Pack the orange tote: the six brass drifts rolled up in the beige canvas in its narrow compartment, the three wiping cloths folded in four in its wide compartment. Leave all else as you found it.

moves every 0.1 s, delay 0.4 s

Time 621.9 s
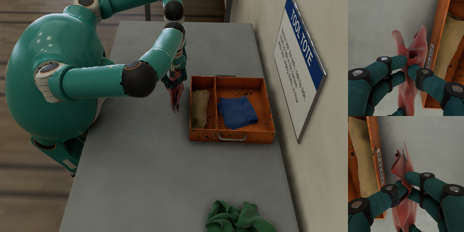C546 R499709500500600509400500502000t500494644i512506646m488506647e476642424 L500709526500600491600500498000t500509646i512493646m488494647e486665604

R509500497 L509500498
R512500497 L512500496
R515500496 L515500495
R518501495 L518500495
R521501494 L522500494500499500500
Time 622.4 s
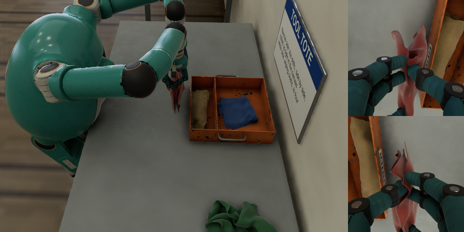C546 R501709500500600509400500501000t500494644i512506646m488506647e476643424 L501709526500600491600500498000t500509646i512493646m488494647e486665603

R523501493 L524501493
R525500493e503502505 L525501494
R526501495500500499500 L526501494500500499500
R526501497 L527501496500500498500
R526502497500500498500 L526502497500499498500
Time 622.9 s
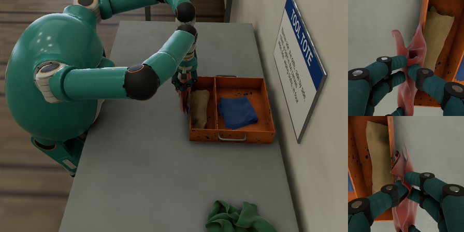C546 R509709498500600510400500502000t500494644i512506646m488506647e478645425 L510709523499600491600501498000t500509646i512493646m488494647e488665599

R527502498500500497500 L527501498500499497500
R527502499500500497500 L527502499500500497500
R526503500500500497500 L526503500500500497500
R525505500500500496500e505503511 L525505500499500496500
R524508500500501495500e504502510 L525507499499499495500
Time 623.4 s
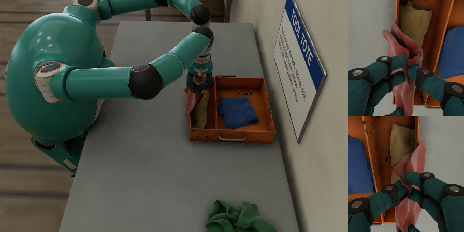C546 R524710495501600509400501501000t500494644i512506646m488506647e480648428 L525710521501600491600499499000t500509646i512493646m488494647e490665592

R523510500500501495500 L524510499500499495500
R523513500500500494500 L523512499500499494500
R522515499500500493500 L522515500500499493500
R521514500500501493500 L521515500500499493500
R520513500500501493500 L520513500500500493500
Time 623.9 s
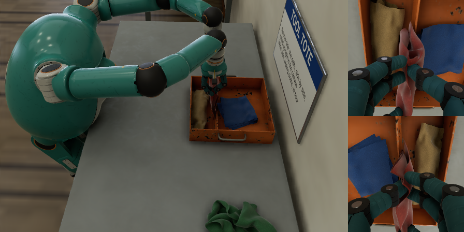C546 R537712494507599509400507502000t500494644i512506646m488506646e483650434 L538712521507599490600493500000t500509646i512493646m488494647e491666586

R519513500500501493500 L519512499500500493500
R517512500500500494500 L518512499500499494500
R515511500500500495500 L516511500500499494500
R514510500500501495500 L514510500499499495500
R512509500500501495500 L512509500499500495500
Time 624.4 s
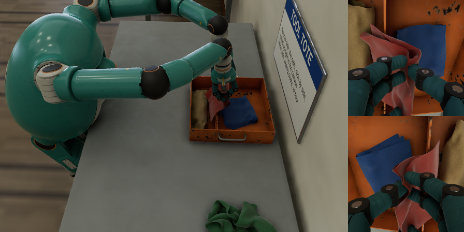C546 R550720494519598509402519503000t500494644i512506646m488506646e485656437 L551720520519598491598481500000t500509646i512493646m488494647e492670583

R511508500500500495500 L510508500500500496500
R509507499500500496500 L509507500500500496500
R508506500500500497500e501500504 L508506499500499497500
R506504500500500498500 L506505500500499498500
R504502501500500498500 L504503500500500498500
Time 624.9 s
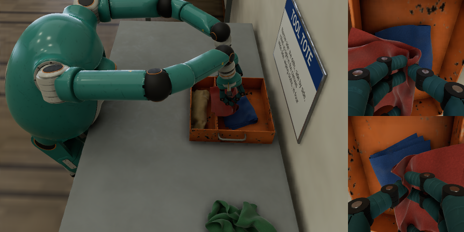C546 R558725494528596509404528504000t500494644i512506646m488506646e486660440 L559726521528595490596472501000t500509646i512493646m488494647e492673581

R502502500
L501500500
hold
hold
R501502500500500499500 L501502500500500499500
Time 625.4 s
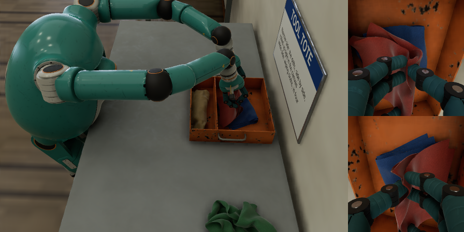C546 R561728494532594508405532504000t500494644i512506646m488506646e487661441 L562728520532594491595468502000t500509646i512493646m488494647e492674580

R503504500 L503504500
R505506500500500498500 L505507500500500498500
R507507500500500497500 L506508500500499497500
R508509500500501496500 L507510500500499496500
R508511500500501495500 L509510499500500496500
R508512500500500496500 L509511499499500496500
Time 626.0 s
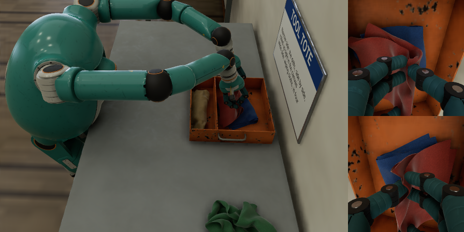C546 R562729494533594508406533504000t500494644i512506646m488506646e487661441 L563729520533594491594467502000t500509646i512493646m488494647e492675580

R508513500500500496500 L508512500499500495500
R508512500500500496500 L507513501500499496500
R506511500500500497500 L507512501500499497500
R506510500500501497500 L506510499500500497500
R505510499500501497500 L505509499500500497500
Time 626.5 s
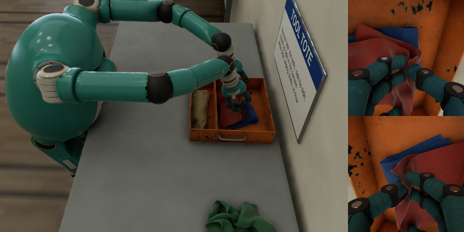C546 R566734494539592508408539505000t500494644i512506646m488506646e488665442 L567734520539591491592461503000t500509646i512493646m488494647e492678579

R504508500 L504508500
R504507500500500498500 L504508501500500498500
R503506501 L503506500
R502505500500500499500 L502504500500500499500
R501502499500500499500 L501502500
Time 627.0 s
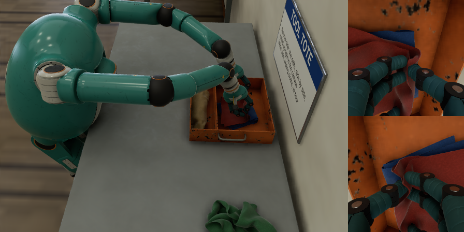C546 R570739494544589508410544506000t500494644i512506646m488506646e488669443 L571739520544589491590456503000t500509646i512493646m488494647e492682578

hold
R500500500
hold
Rt500527482i500478488m500476487 Li500524487m500524486
Rt500518489i500487493m500485492 L500499500t500479487i500515492m500515491
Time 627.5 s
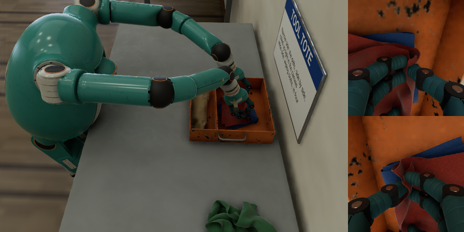C546 R571742494547588508412546506000t500494644i512506646m488506646e488671444 L572743520547588491588453503000t500509646i512493646m488494647e492683577

R500499500t500498498i500503498m500503498 Lt500498496i500498498m500498497
R501498500t500483501i500515500m500515500 L501498500t500513499i500485500m500485499
R502497500t500480501i500517500m500517500 L501497500t500516501i500483501m500483501
R502497500t500483502i500514501m500515501 L502497499t500516502i500484501m500484501
R503497500t500493501i500506501m500507501 L503497500t500506501i500493501m500493501
R504497500500500499500t500499500m500502500 L505497500500500499500i500499500m500499500
R505498500500500498500t500501500 L506498500500499498500
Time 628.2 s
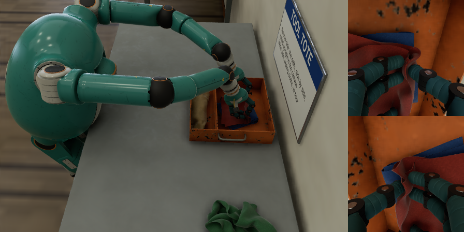C546 R571742494547588508412547506011t500486644i512514646m488513646e488671444 L572742520547588491588453503012t500515644i512486646m488486645e492683577

R507498500500500497500 L506498499500499497500t500499500
R508498500 L507498500500500497500
R509498500500500497500 L509498500500500497500
R510498500500500496500 L510498500500500496500
R511497500500501495500 L511497500500500495500
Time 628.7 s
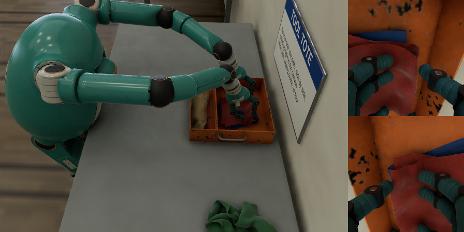C546 R573740494548587508412548506031t500475645i512524647m488523647e488671445 L574741520548587491588452504031t500525645i512476647m488476647e492682576

R511496500500501495500 L512496500500499495500
R511494500500500495500 L511494500500499495500
R510491500500500495500 L510491499500500496500
R507486500500500498500e500491504 L507486500
R503480500500500501500 L502480500500500501500
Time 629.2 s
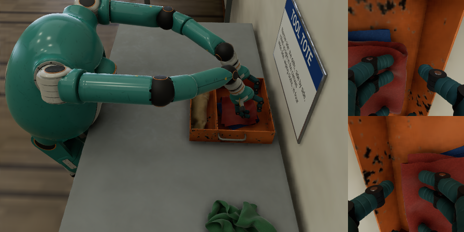C546 R579739494554584507416554506030t500476645i512523647m488523646e489672447 L580739520554583491584446504030t500524645i512477647m488477647e492683574

R497474501500500505500 L496474501500500505500
R490472500500500508500 L491472500500501508500
R484471500500499511500 L485470500500501511500
R480471500500498513500 L480472500500501513500
R479475500500499514500 L479475500500501513500
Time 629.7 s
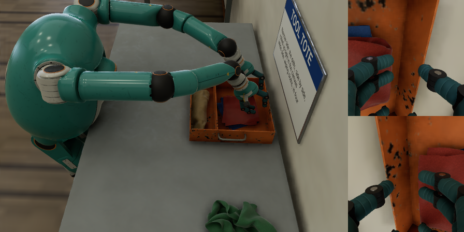C546 R583732494558581507418557506030t500476645i512523647m488523646e489669449 L584733520557581492582443504030t500524645i512477647m488477647e492680572

R479480500500499513500 L479480501501501512500
R483486501500499510500 L483486501501501510500
R488489500500499507500 L488490500500501508500
R493495500500500505500 L493495500
L498498500500500502500
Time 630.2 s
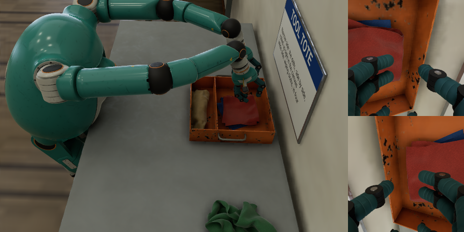C546 R574718494540591508408540505030t500476645i512523647m488523646e488661448 L575718520540591491591460503030t500524645i512477647m488477647e492670571

L500500500
hold
hold
B500498500
B499495500
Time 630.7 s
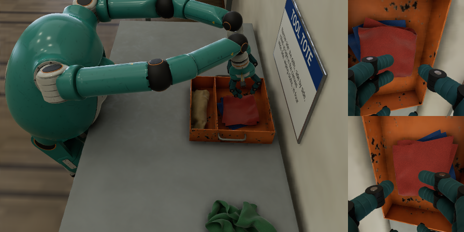C546 R568713494529595509404529504030t500476645i512523647m488523646e488659449 L569714520529595491596471502030t500524645i512477647m488477647e492667570

B499491500
B498487500
B498484500
B498480500
B497477499
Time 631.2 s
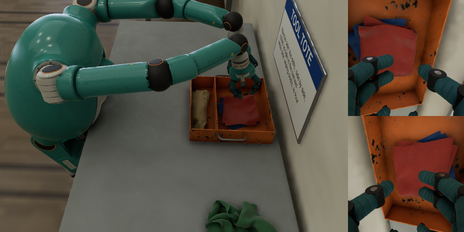C546 R568713493529595508404529504030t500476645i512523647m488523646e488658449 L569714519529595490596471502030t500524645i512477647m488477647e492667569

B496474499
B496472500
B496469500
B496467500
B496465499
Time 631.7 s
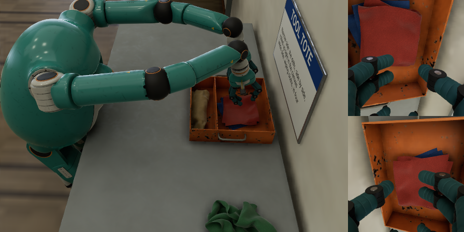C546 R566713483529595508404529504030t500476645i512523647m488523646e486658439 L567714509529595490596471502030t500524645i512477647m488477647e491667560

B496463499
B495462500
B495461500
B495461500
B495461499
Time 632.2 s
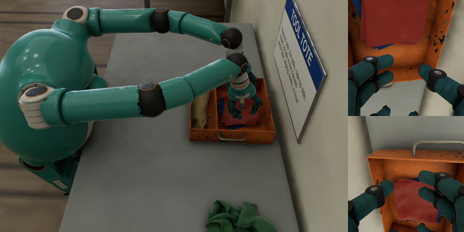C546 R563713465529595508404529504030t500476645i512523647m488523646e483659422 L564714491529595490596471502030t500524645i512477647m488477647e488667543

B495461499
B495462499
B495463500
B495464500
B496465500
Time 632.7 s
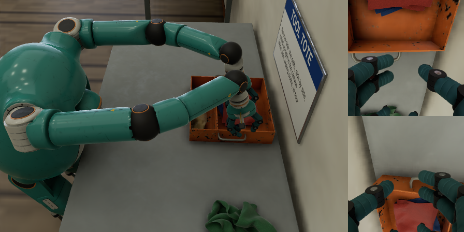C546 R560713444529595508404529505030t500476645i512523647m488523646e480659401 L561714470529595490596471501030t500524645i512477647m488477647e485667522

B496467499
B496470499
B497473500
B497476500
B497479500
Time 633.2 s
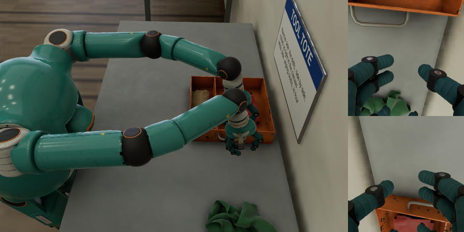C546 R557713424529595508404529505030t500476645i512523647m488523646e477659382 L558714450529595490596471501030t500524645i512477647m488477647e482667502

B498482500
B498485500
B498489500
B499493500
hold
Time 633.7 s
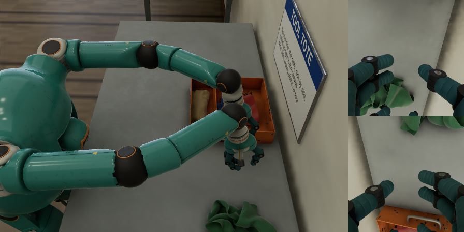C546 R555713410529595508404529505030t500476645i512523647m488523646e474659367 L556714436529595490596471501030t500524645i512477647m488477647e480667487

hold
hold
hold
hold
hold
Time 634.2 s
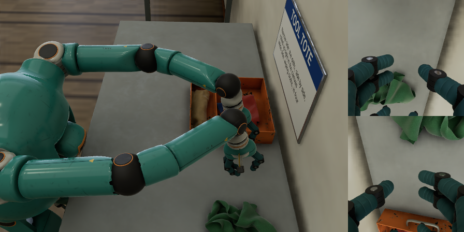C546 R554713406529595508404529505030t500476645i512523647m488523646e473658362 L555714432529595490596471501030t500524645i512477647m488477647e479667482

hold
R498501497500500501500t500501500i500498500m500499500
R496501493499500502500t500504500i500495500m500496500
R494502488499500503500t500504500i500495500
R492503484499500504500t500501500i500499500m500499500
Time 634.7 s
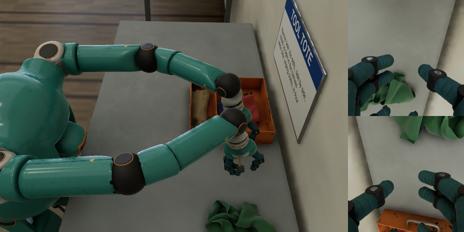C546 R554713406529595508404529505030t500476645i512523647m488523646e473659362 L555714432529595490596471501030t500524645i512477647m488477647e479667482

R489504479498500505500t500507498i500494498m500495499
R486505475497500506500t500502500i500499500m500498500
R485506472497500507500t500506498i500494498m500495498
R484506471497501508500t500498501i500501501m500501501
R483507470498501508500t500498501m500501501e495498481
